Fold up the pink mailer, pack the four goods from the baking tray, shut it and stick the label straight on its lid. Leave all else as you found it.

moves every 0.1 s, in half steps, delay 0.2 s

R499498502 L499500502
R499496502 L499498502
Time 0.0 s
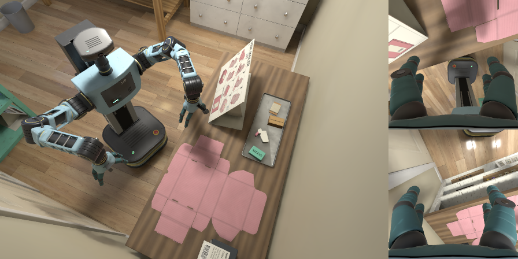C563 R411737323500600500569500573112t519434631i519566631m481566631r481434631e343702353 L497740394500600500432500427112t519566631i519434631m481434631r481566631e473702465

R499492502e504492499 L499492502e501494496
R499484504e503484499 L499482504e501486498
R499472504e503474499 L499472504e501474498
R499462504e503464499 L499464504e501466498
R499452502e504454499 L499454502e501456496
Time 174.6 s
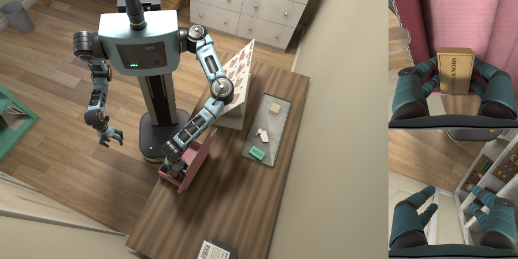C563 R390786378515598489598486511061t518462631i519539631m481538631r481461631e374740460 L478765334500600501586500449044t519533630i519473631m481472631r481533631e527686388

L504552499t500490498i500517495m500518495r500479495
L502532501t500497500i500506499m500506499r500493499
Lt500501500i500499500m500499500r500501500
Lt500503500i500497500m500497500r500503500
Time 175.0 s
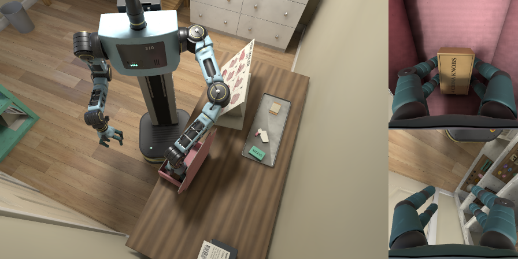C563 R390786378515598489598486511061t518462631i519539631m481538631r481461631e374740460 L479775333500600501586500449044t519534630i519473631m481472631r481533631e524691388

Lt500505500i500495500m500495500r500505500
Lt500506500i500490500m500490500r500505500
Lt500503500m500489500r500505500
Lt500499500i500494500m500489500r500503500
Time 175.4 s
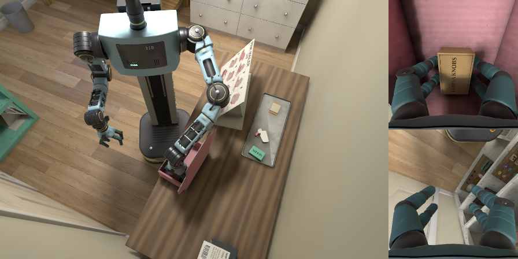C563 R390786378515598489598486511061t518462631i519539631m481538631r481461631e374740460 L479776333500600500586500449053t519538631i519469631m481469631r481537631e524693388

Li500498500m500492500
Lm500498500
Lm500502500
Lm500504500
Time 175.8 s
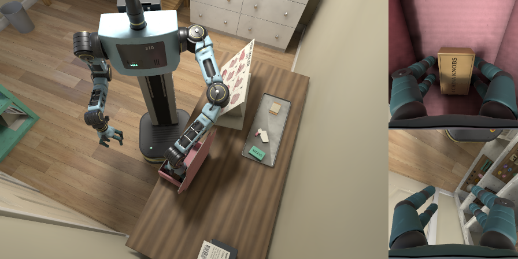C563 R390786378515598489598486511061t518462631i519539631m481538631r481461631e374740460 L479777333500600500586500449060t519538631i519462631m481458631r481539631e524693388

hold
hold
L501478503e505484497
L501458503e511472497
L501440503r500499500
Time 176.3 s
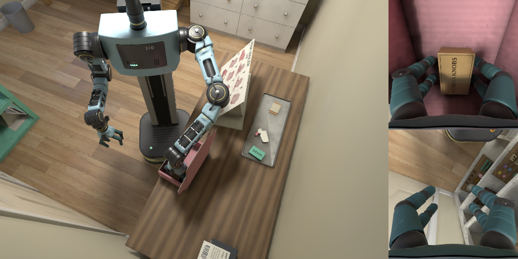C563 R390786378515598489598486511061t518462631i519539631m481538631r481461631e374740460 L479776333500600500586500449060t519538631i519462631m481461631r481540631e524693388

L502432507500496500500t500505500i500494500m500495500r500504500
L504406526500476500500
L509380553500456500500
L517362581502438501500i500498500e579430535
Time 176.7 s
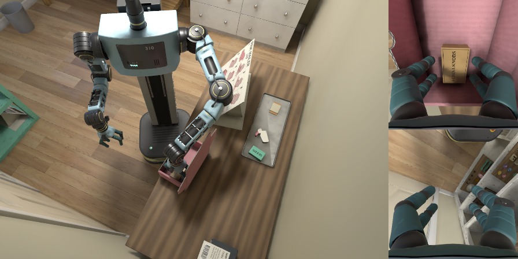C563 R390786378515598489598486511061t518462631i519539631m481538631r481461631e374740460 L479767333500600500587500450064t519540631i519460631m481460631r481541631e526688388

Re501500498 L526358598502432501500e586428547
L539364610502428501500e588430561
L550374616502428501500
L568386617504426499500
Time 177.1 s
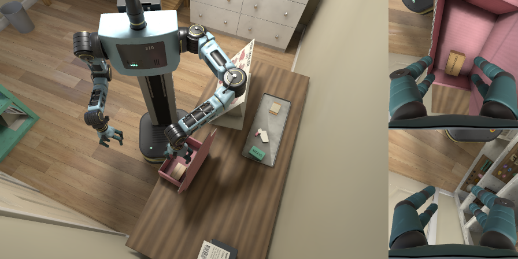C563 R390786378515598489598486511061t518462631i519539631m481538631r481461631e374740460 L482746345500600499598500480070t519543631i519457631m481457631r481543631e538678393

L583396616504428499500
L603408607504428499500
L620420598504428499500
L641438577504426501500
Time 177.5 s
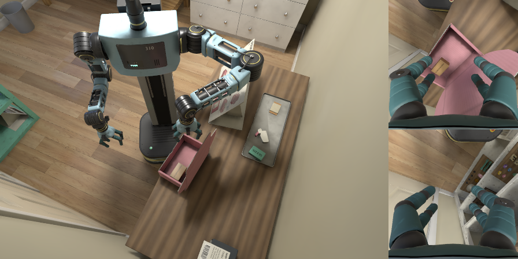C563 R390786378515598489598486511061t518462631i519539631m481538631r481461631e374740460 L491730361500600498599501516070t519543631i519457631m481457631r481544631e553669407

L656456557504426499500
L668478533504426499500
L672498513503428499500
L672518499503428499500
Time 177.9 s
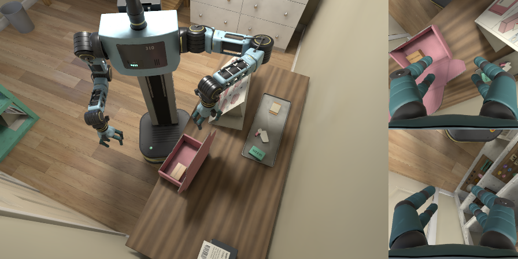C563 R390786378515598489598486511061t518462631i519539631m481538631r481461631e374741460 L516718375499600499582501557070t519543631i519457631m481457631r481544631e566669429

L671534488503426499500
L670550486503426497500
L667562487501426496500
L661574493501428496500
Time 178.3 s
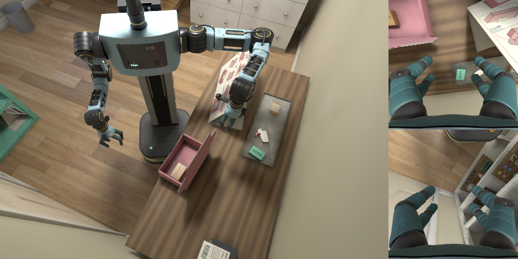C563 R390786378515598489598486511061t518462631i519539631m481538631r481461631e374741460 L543721374498600500553501585070t519543631i519457631m481457631r481544631e570673445

L658582503499426496500
L652590518499426496500
L646596535499426496500
L638596555499428496500
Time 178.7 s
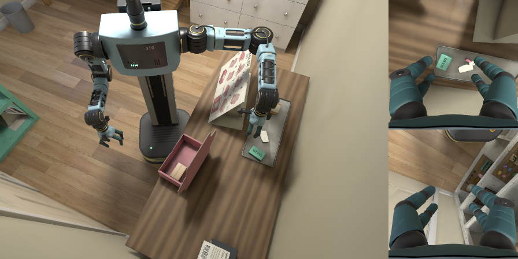C563 R391786378515598489598486511061t518462631i519539631m481538631r481461631e374741460 L569733372498600501516500599070t519543631i519457631m481457631r481544631e570675448

L629594576499428497500
L620588598499428497500
L611580616499426496500
Re500498500 L599566633499426496500e493508565
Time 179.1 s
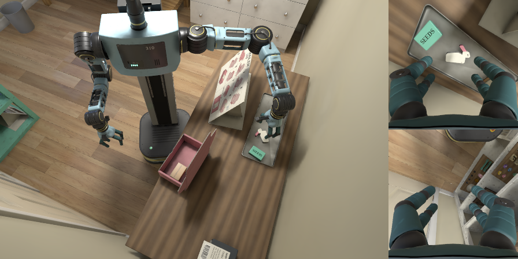C563 R391786378515598489598486511061t518462631i519539631m481538631r481461631e374741460 L590748380498600500476499597070t519543631i519457631m481457631r481544631e570677451

L589554647501426496500e490508572
L575538655499428497500e485510583
L563526662500430500500
L551512652500436500500
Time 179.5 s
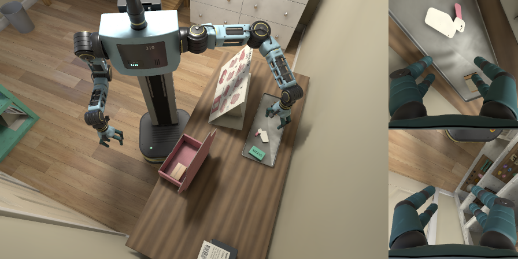C563 R391786378515598489598486511061t518462631i519539631m481538631r481461631e374740460 L607759401500600500439500579070t519543631i519457631m481457631r481544631e569678461

L541502632500444500500
L527498590501462498500
hold
L503498518
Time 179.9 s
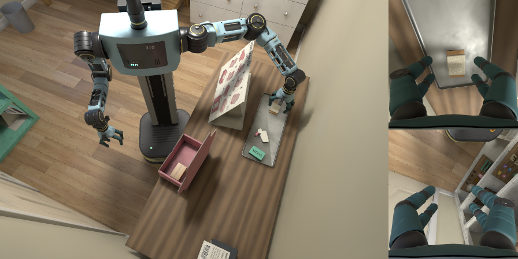C563 R391786378515598489598486511061t518462631i519539631m481538631r481461631e374740460 L616761424499600499415500553070t519543631i519457631m481457631r481544631e566678474

L499498504
hold
hold
hold
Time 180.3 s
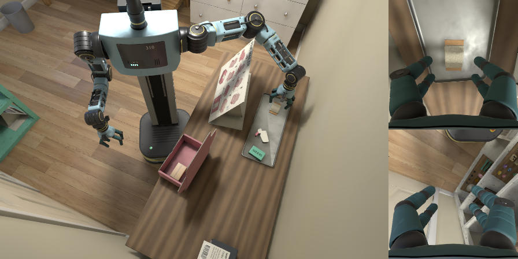C563 R391786378515598489598486511061t518462631i519539631m481538631r481461631e374740460 L617761428500600500413500549070t519543631i519457631m481457631r481544631e565678477

hold
L496498499
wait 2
L498498499
hold
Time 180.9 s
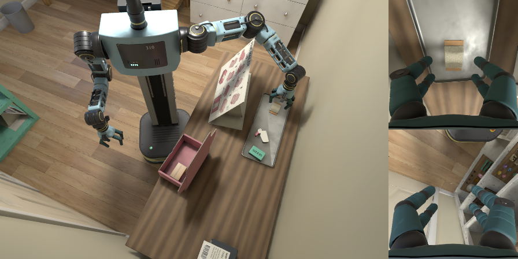C563 R391786378515598489598486511061t518462631i519539631m481538631r481461631e374740460 L617761428500600500413500549070t519543631i519457631m481457631r481544631e565678477

hold
L497520501
L497544503
L495564503
L497570501
L497562501
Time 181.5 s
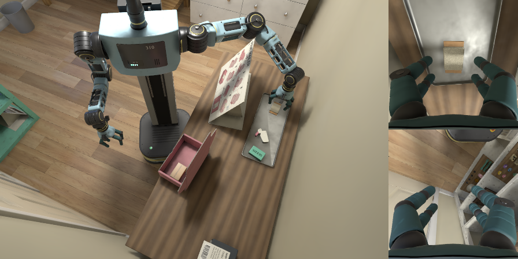C563 R390786378515598489598486511061t518462631i519539631m481538631r481461631e374740460 L616765428500600500413500549070t519543631i519457631m481457631r481544631e565678476

L497550501t500494500i500505500m500505500r500495500
L497530501
Lt500494500i500505500m500505500r500495500
Lt500494500i500505500m500505500r500495500
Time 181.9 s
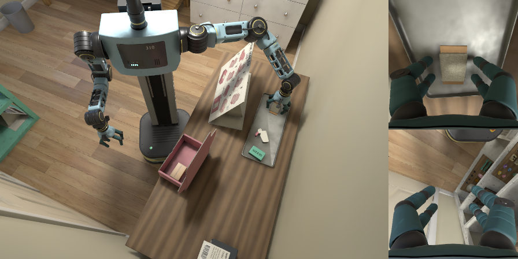C563 R391786378515598489598486511061t518462631i519539631m481538631r481461631e374740460 L616775428500600500413500549065t519540631i519458631m481458631r481542631e567679471

Li500505500m500505500r500495500
Lt500495500i500505500m500505500r500495500
Lt500495500i500505500m500505500r500495500
Li500505500m500505500r500495500
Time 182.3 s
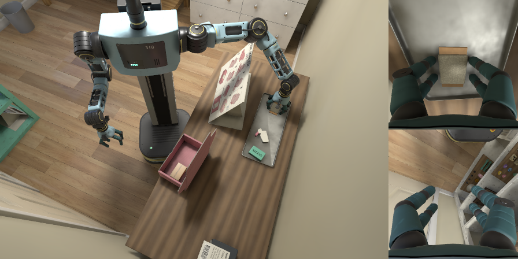C563 R390786378515598489598486511061t518462631i519539631m481538631r481461631e374740460 L616776428500600500413500549054t519534631i519463631m481463631r481538631e567679470

Lt500495500i500505500m500505500r500495500
Lt500496500i500505500m500505500r500499500
Lt500501500i500500501m500505500r500501500
Lt500499500i500501500m500501500r500498500
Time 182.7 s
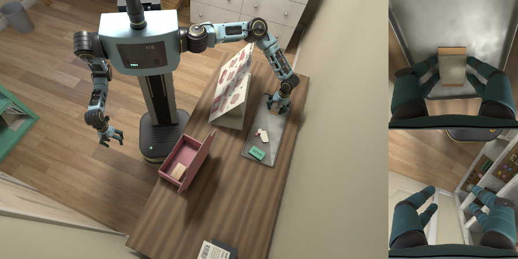C563 R390786378515598489598486511061t518462631i519539631m481538631r481461631e374740460 L616776428500600500413500549046t519529631i519467631m481467631r481535631e567679470

Lt500493499i500511498m500510498r500489499
Lt500486497i500520495m500519496r500479496
L499498502t500482495i500526493m500524493r500475494
L500478500r500478494e495504515
L495456494
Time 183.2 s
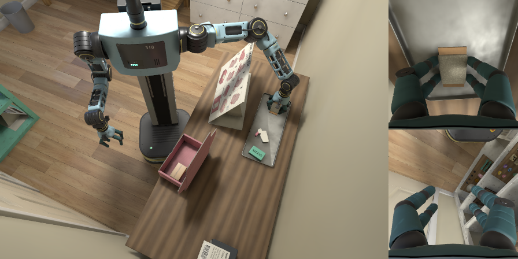C563 R390786378515598489598486511061t518462631i519539631m481538631r481461631e374740460 L616776428500600500413500549044t519529631i519469631m481470631r481531631e567680470

L472438462
L446432425r500480495
L426430395
L419430383
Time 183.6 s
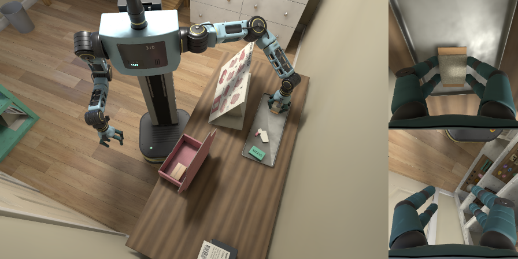C563 R391786378515598489598486511061t518462631i519539631m481538631r481461631e374740460 L616771427500600500413500549043t519528630i519469631m481470631r481530631e566679473

L415430382
L413430383
L407428388
L404426391
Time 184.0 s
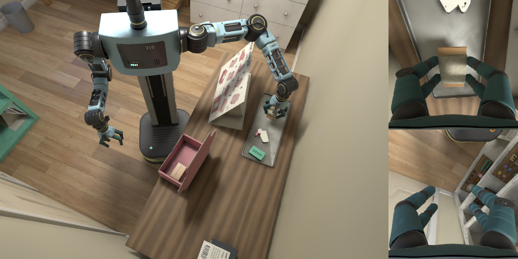C563 R390786378515598489598486511061t518462631i519539631m481538631r481461631e374740460 L604760409501600500413501549043t519528630i519469631m481470631r481530631e567678471

L400422396
L396422403
L389420413
L383420424
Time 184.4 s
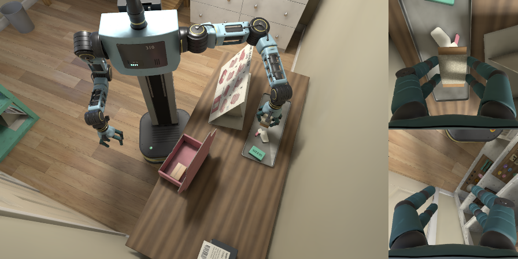C563 R391786378515598489598486511061t518462631i519539631m481538631r481461631e374740460 L589749391501600500413501549043t519528630i519469631m481470631r481530631e569677463

L375420436
L369420451
L361424469
L355430487
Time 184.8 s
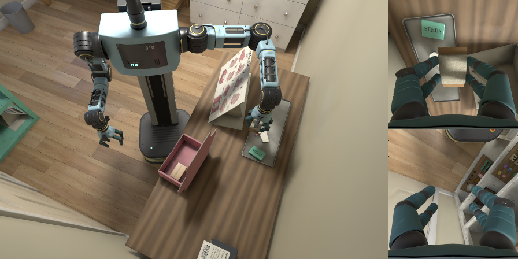C563 R391786378515598489598486511061t518462631i519539631m481538631r481461631e374740460 L571736378501600500413501549043t519528630i519469631m481470631r481530631e570676455

L351438502499502502500
L347444513
Re500502500 L345454519e496482446
L343462520
